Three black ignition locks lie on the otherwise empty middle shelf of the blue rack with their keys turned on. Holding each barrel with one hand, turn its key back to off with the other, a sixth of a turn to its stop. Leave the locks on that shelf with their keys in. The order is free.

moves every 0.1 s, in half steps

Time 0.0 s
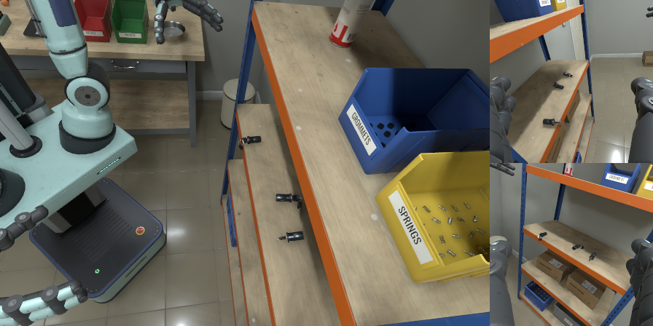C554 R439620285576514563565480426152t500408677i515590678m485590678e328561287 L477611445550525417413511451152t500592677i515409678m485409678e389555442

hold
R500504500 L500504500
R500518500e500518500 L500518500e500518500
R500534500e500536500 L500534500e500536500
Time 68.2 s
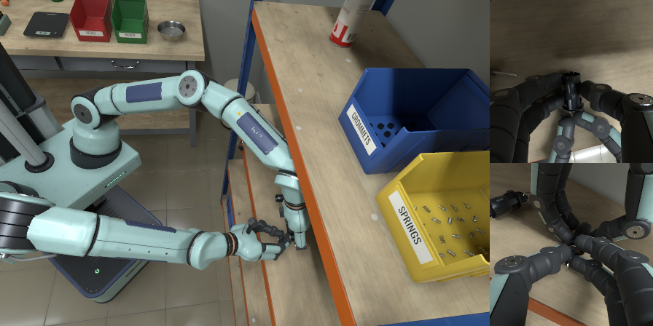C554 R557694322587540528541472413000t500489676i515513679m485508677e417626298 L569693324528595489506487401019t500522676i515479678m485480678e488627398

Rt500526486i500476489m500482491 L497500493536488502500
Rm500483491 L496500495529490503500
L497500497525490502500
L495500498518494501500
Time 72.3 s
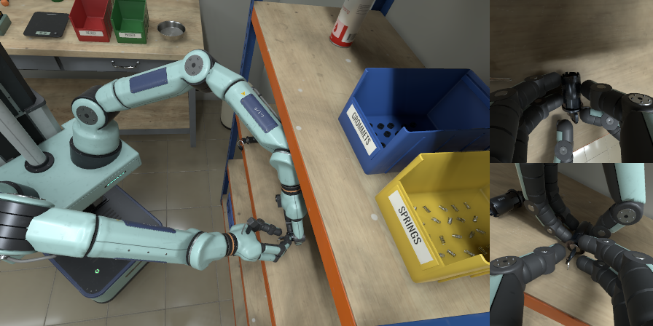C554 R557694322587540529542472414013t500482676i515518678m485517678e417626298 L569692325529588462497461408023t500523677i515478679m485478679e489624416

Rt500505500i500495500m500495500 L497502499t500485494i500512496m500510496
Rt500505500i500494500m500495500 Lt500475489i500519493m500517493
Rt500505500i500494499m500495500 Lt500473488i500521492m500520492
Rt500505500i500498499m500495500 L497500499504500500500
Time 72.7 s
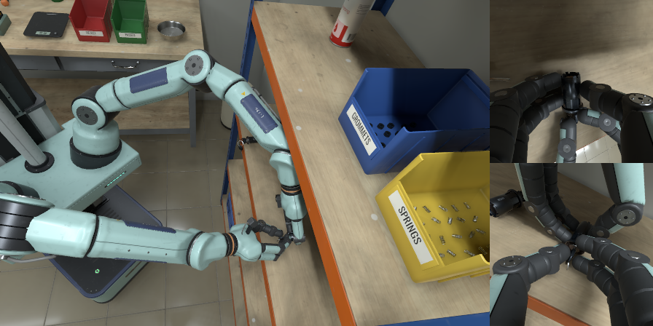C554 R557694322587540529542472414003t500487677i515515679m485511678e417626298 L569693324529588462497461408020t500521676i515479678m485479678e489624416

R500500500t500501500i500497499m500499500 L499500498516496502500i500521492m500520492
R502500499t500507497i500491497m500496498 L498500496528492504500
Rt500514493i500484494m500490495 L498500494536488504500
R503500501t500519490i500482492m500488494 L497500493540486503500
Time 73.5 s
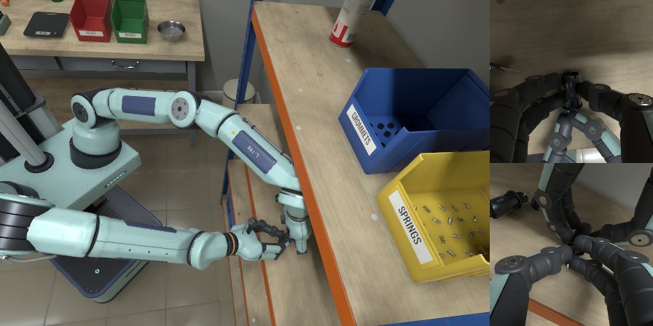C554 R557694322587540528541472413000t500490676i515512678m485507676e417626298 L569692323527596502511499401018t500520675i515479678m485479678e485632381

L496504500520494500500
hold
L496504502t500477490i500521491m500521491
hold
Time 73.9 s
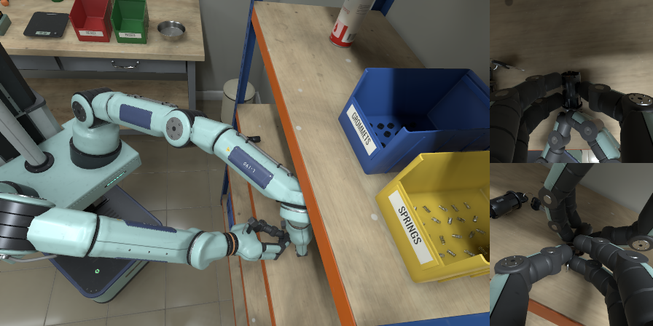C554 R557694322587540528541472413000t500490676i515512678m485507676e417626298 L569692323527596510513507401017t500520675i515480678m485479678e483638372

hold
R498500501494500500500
R499502503489502500500
R497502503486504502500
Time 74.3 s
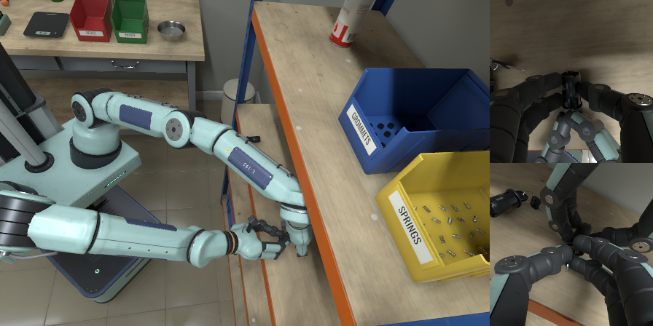C554 R557694322588541526540468414000t500490676i515511678m485507676e417625300 L569692323527596510513507401017t500520675i515480678m485479678e483638372

R497502503485504500500
R498502505485504500500 L497506503
R497502503487504499500
R499502503492502501500
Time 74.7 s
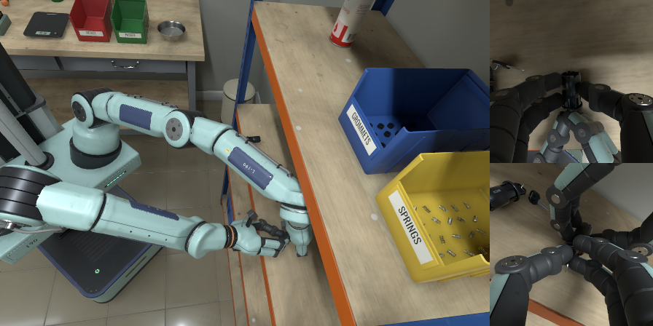C554 R557694323589542519537459416000t500491675i515511678m485507676e418621311 L569692323527596510513507401017t500520675i515480678m485479678e483638372

R498500501
Rt500520489i500482491m500486493
Rt500516492i500485493m500489495 L496506502
Rt500519490i500483492m500487494
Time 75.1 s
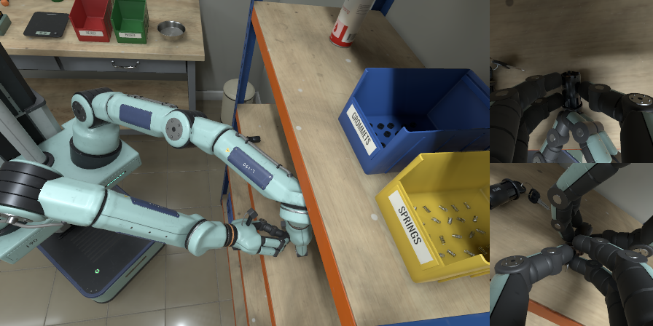C554 R557694323589542518537458417000t500491675i515511678m485508676e418621311 L569692323527596510513507401017t500520675i515480678m485479678e483638372

Rt500510495i500491496m500493497 L496504502t500488496i500511496m500511496
Rt500501500i500499500m500499500 Lt500501500i500501500m500501500
Rt500499500i500501500m500501500 L497502503i500499500m500499500
hold
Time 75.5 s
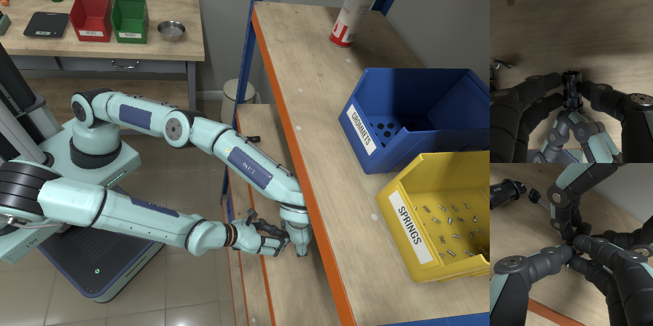C554 R557694323589543518537458417000t500489676i515512678m485509677e418621311 L569692323527596511513507401021t500523676i515479678m485478678e483638372

Rt500499499i500501499 Lt500499500i500499500m500499500
Ri500502500m500501500 Lt500500499i500498500m500498500
R488496498t500495500i500506500m500505500 L496494500502500499500t500504500i500495500m500495500
R467486494t500489501i500510500m500511500 L490476498502500495500t500508500i500492500m500493500
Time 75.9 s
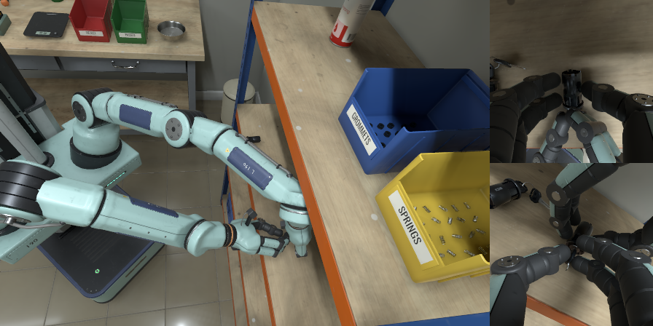C554 R556694323588543519538459417006t500486675i515517679m485512677e418620311 L568691323527596511513508401027t500525676i515476678m485475678e483638372

R452478490502502499500t500486501i500513499m500514501e469454504 L486464497500500489500t500509501
R450472489506504500500t500486501m500514501 L481464497498502486500t500505501
R455480491511504500500t500490501i500508500m500511501 L480472500497506484500t500501501
R457482492513504501500 L482476499497508484500e491442556
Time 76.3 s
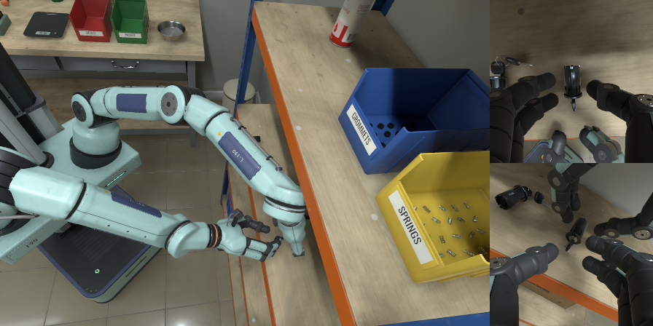C554 R546689320589542518535463414035t500470677i515528678m485528678e411611311 L565685322538592510511506401038t500531677i515470678m485471678e480625380

R458486487513504501500 L477478501496510484500
R462490481516506502500 L471484504494512485500
R466498477520508502500 L467490510494516485500
R469500478520508502500 L465492510495516487500
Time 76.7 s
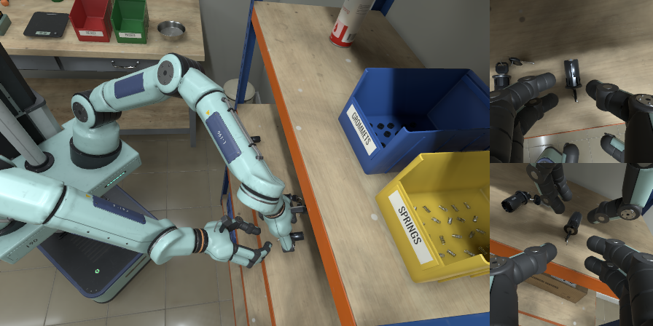C554 R538687316589540519531475408038t500469677i515529678m485530678e405606308 L559681323549587503502502400038t500531677i515470678m485471678e477613393

R467502473520510502500 L458492513495520487500
R467504462520512502500 L451492518495524487500
R464508456520514502500 L443492524495528487500
R467508449519516505500 L436492527495534489500
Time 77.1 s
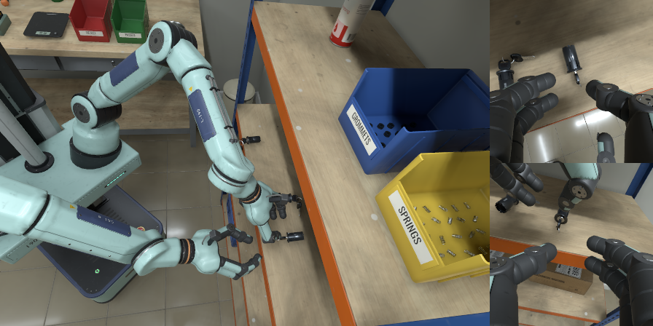C554 R531688308590539517523489403038t500469677i515529678m485530678e401604303 L549679327557582490484499401038t500531677i515470678m485471678e471602408

R474506437518518506500e479492470 L433492531496540491500
R484496431516522506500e480494474 L435492532498546494500
R495486431512522508500 L443496529500548500500
R507472440506520508500 L457496522503548503500
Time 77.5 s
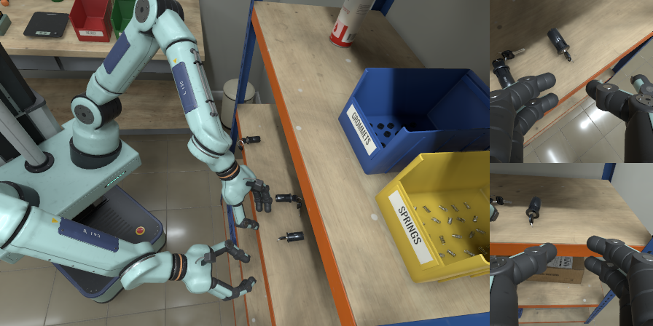C554 R529687294590543507508500400038t500469677i515529678m485530678e397602298 L536678332553579471453499412038t500531677i515470678m485471678e461593425

R516466450501518508500 L474498515504542505500
R518466464500514506500 L489498509504534505500
R516470476500512504500 L498500505502524506500
R510482487 L500500500502514504500
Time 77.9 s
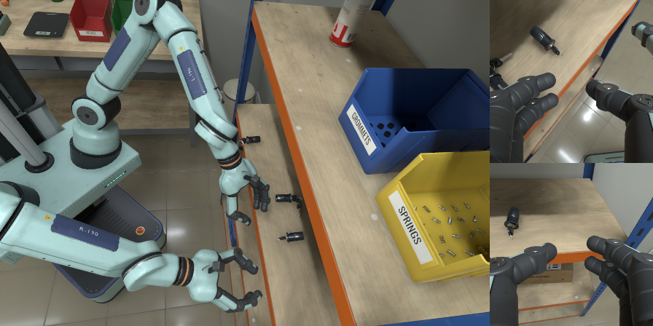C554 R532681287588547499498501400038t500469677i515529678m485530678e396601298 L533678334544581462435500424038t500531677i515470678m485471678e459593432

R505492496498502501500
L500500500
hold
hold
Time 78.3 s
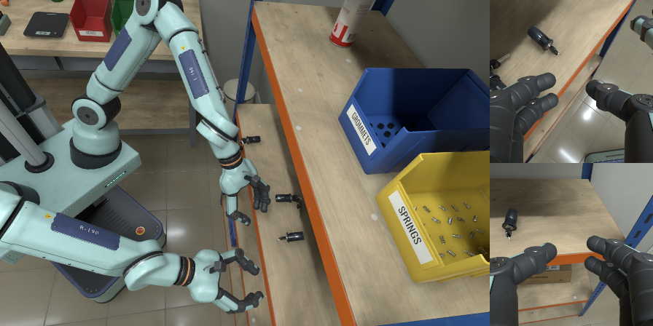C554 R532680286588547498498500400038t500469677i515529678m485530678e396601299 L533678333543582462434500425038t500531677i515470678m485471678e459593432

hold
hold
L501500502
hold
hold
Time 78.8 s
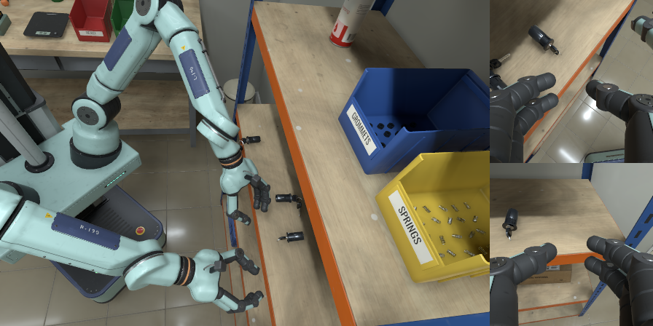C554 R532680287588547498498500400038t500469677i515529678m485530678e396601299 L533678334543582462434500425038t500531677i515470678m485471678e459593432

hold
hold
hold
hold
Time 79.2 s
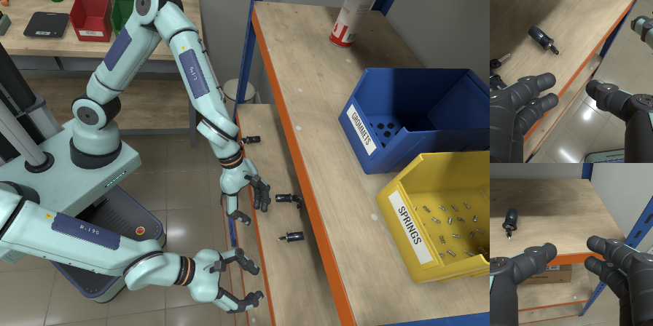C554 R532680287588547498498500400038t500469677i515529678m485530678e396601299 L533678334543582462434500425038t500531677i515470678m485471678e459593432

hold
hold
hold
hold
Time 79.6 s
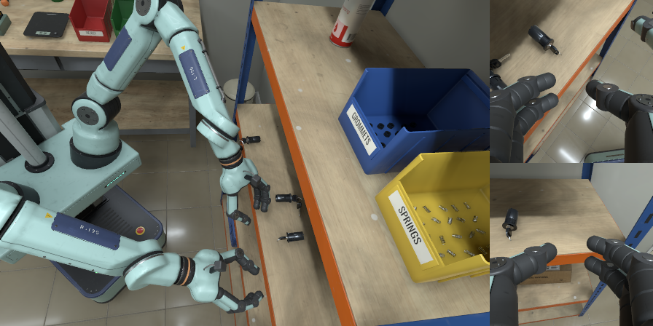C554 R532680287588547498498500400038t500469677i515529678m485530678e396601299 L533678334543582462434500425038t500531677i515470678m485471678e459593432

done
